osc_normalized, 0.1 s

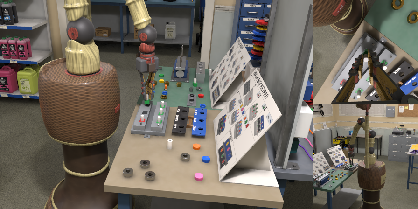R 366 -40 913, 0 0 -100, 69 72 0, 11. Base. Camera 736 -1305 1498, -22 87 -43, 97 26 2

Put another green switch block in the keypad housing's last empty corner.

[0.005, 0.003, -0.013, -0.001, 0.001, -0.007, 0.99, 0.000, 0.000, 0.000]
